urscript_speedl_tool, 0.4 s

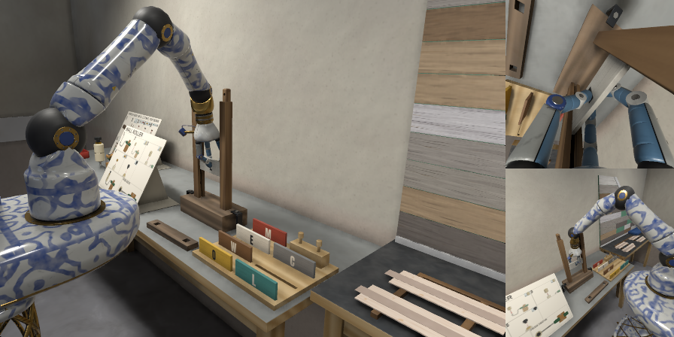R -141 331 1239, 10 99 10, 73 -15 67, 19, tips 0 -4 145, 20 14 147, -20 14 147. Base. Camera 497, 0 27 96, 100 -2 0

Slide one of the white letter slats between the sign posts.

speedl(in_tool([-0.003, -0.033, 0.205, 0.00, 0.00, 0.00]), a=5)
rq_move(226)
set_thumb([0.000, 0.000, 0.000])
set_index([0.000, 0.000, 0.000])
set_middle([0.000, 0.000, 0.000])
set_base([0.000, 0.000, 0.000])
